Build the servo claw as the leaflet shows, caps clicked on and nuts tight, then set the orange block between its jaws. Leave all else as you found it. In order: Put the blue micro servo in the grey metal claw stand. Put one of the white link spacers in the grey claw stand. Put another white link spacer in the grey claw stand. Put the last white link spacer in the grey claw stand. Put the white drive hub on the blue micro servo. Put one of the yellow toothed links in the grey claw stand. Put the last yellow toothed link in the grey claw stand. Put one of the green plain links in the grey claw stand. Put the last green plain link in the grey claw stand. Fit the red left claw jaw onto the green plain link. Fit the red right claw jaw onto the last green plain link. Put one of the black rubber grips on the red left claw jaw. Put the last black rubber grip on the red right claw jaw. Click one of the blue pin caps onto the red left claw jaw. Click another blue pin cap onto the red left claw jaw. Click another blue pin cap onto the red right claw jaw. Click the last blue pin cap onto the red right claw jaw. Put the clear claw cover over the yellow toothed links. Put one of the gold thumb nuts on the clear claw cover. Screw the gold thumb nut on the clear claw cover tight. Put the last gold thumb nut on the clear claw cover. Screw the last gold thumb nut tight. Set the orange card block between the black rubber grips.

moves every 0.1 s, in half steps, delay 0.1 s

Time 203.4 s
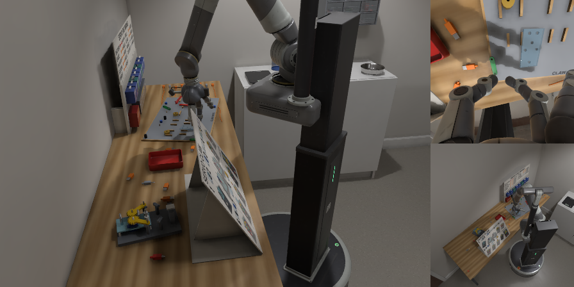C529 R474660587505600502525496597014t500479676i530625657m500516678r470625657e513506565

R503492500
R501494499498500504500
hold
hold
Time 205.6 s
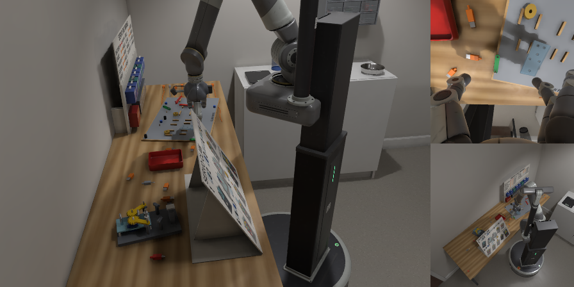C529 R475660587500600500479500598126t500423676i530625657m500573678r470625657e518503573

R503506497500422500500t500507500m500488500
R504506496500424500500t500507500m500488500
R503506494499424499500t500507499m500488500
R502508496499422499500t500508499m500488500
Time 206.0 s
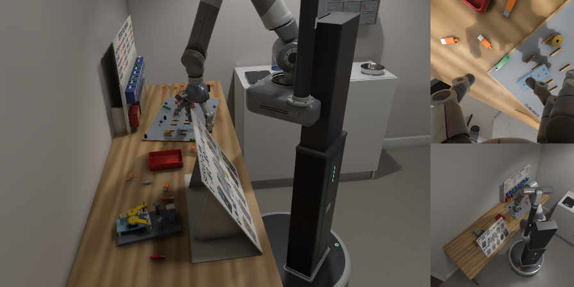C529 R475661586501600500432501573106t500430676i530625657m500560678r470625657e518503576

R502508496500422500500t500508500m500488499
R502506496500424500500t500509500m500488493
R503506497499424499500t500510500m500488488
R503506497499422499500t500510500m500487484
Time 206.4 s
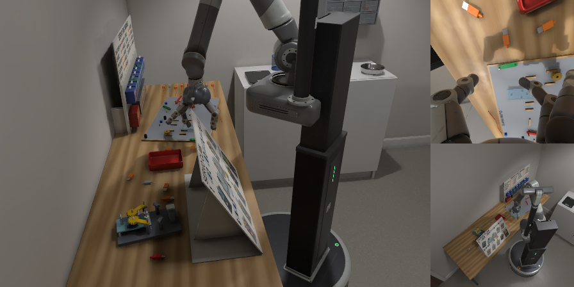C529 R476662585501600500402501521081t500439676i530625657m500543674r470625657e517504581

R502506496500424500500t500510500m500489489
R503506494500424500500t500509498m500490494
R503508494500422500500t500512491m500491498
R502508496500422500500t500512486m500487499
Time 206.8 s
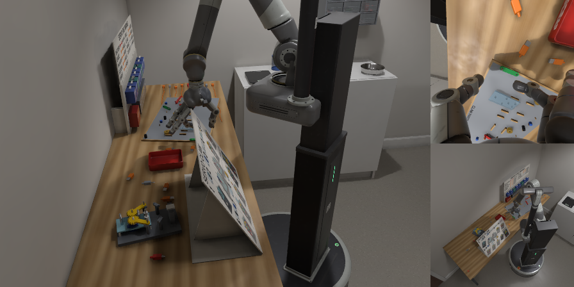C529 R476664584501600501411502454052t500452674i530625657m500528660r470625657e515505586

R502506496501424499500t500512484m500488500
R503506494501424499500t500511489m500495500
R503506494500424500500t500508495m500495500
R503506497500424500500t500507499
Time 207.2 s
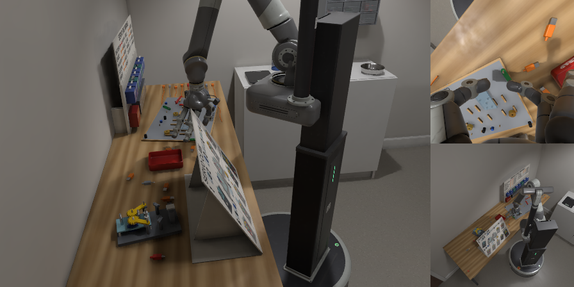C529 R477666583501600502446503416029t500466658i530625657m500518660r470625657e515506589

R503506497500424500500t500505500
R502506496500430500500t500505501
R502504496500442500500t500507500
R501504499501456499500t500506500
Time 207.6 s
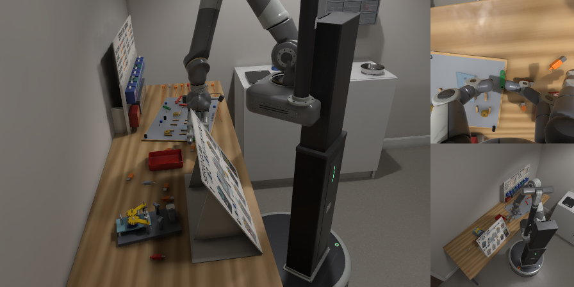C529 R477667582500600502505502400019t500473658i530625657m500515660r470625657e514507593

R501504499500470500500t500506500
R500502497500482500500t500505500
R501500499501490501500t500505500
R500500500501494501500t500501499m500498499
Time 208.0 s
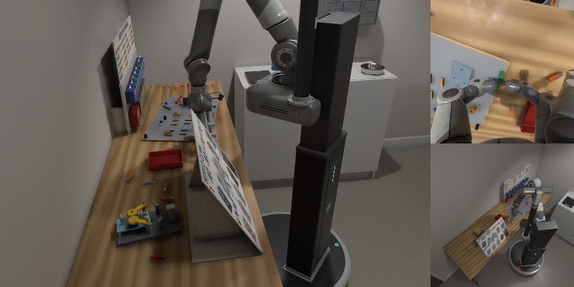C529 R477667582500600503521503402013t500479658i530625657m500515660r470625657e513507594

Rt500502498i500497502m500495498r500496503
Rt500501500i500499500m500499500r500500501
R501500501499500499500t500503499i500498502m500498499r500498502
Rt500502501i500502498m500503501r500502499
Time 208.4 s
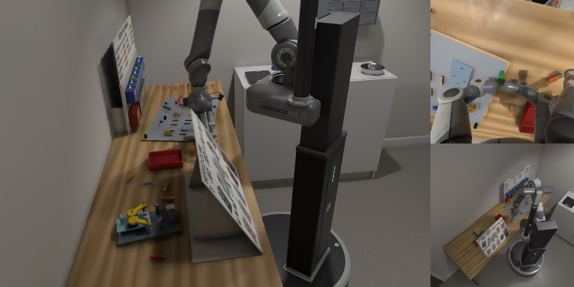C529 R477668582499600503523503403008t500481657i530623658m500513659r470623658e513507594

R500500500
hold
Ri500505496
Ri500505496
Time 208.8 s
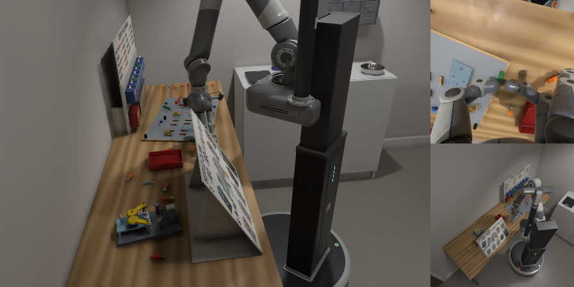C529 R477668581500600503523503403009t500482658i530620661m500515660r470625657e513507594

Rt500496500m500504501
R497506500497508506500
R493514501495518510500m500504500
R489522502492526515500
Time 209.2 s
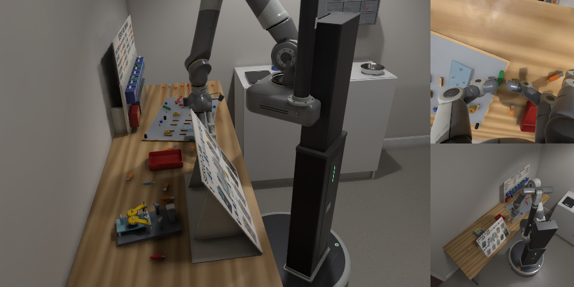C529 R477669582496600501516502401016t500479658i530625657m500519660r470625657e512508593

R486530502492530518500
R489534500494526514500
R493532498495516510500
R497526503498508507500
